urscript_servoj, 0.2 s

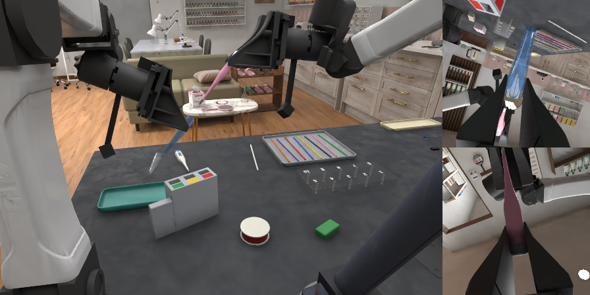R joints 24 0 125 -50 29 24, 365 8 277, 8 99 13, -98 5 18, 18. L joints 9 7 99 64 27 -70, 354 117 166, -7 -89 -45, 99 0 -16, 22. Camera -164 184 367, 87 -24 -43, -28 -96 -3
servoj([0.4193, 0.0046, 2.1763, -0.8795, 0.5147, 0.4176]) # right
rq_move(193) # right
servoj([0.1607, 0.1263, 1.7348, 1.1211, 0.4699, -1.2145]) # left
rq_move(182) # left

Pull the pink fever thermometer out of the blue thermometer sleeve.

rq_move(207) # right
servoj([0.1461, 0.1073, 1.7552, 1.0459, 0.5214, -1.0919]) # left
rq_move(193) # left
